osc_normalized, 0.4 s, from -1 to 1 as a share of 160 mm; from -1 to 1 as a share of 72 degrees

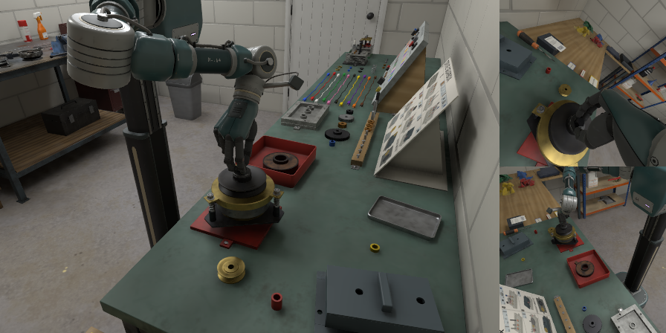R 423 -271 161, 0 0 -100, -4 -100 0, 18, tips 13 30 124, 24 62 125, 6 63 126, -10 43 56, -22 42 51. Base. Camera 712 -849 534, -37 78 -51, 91 42 -2

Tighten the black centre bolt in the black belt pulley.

[0.000, -0.001, -0.005, 0.002, 0.001, 0.434, 0.48, 0.007, 0.005, 0.000, -0.001, 0.011, 0.001, 0.000, 0.010, -0.006, 0.002, -0.016, 0.059, 0.002, -0.008, 0.044, 0.000, 0.000, 0.000]
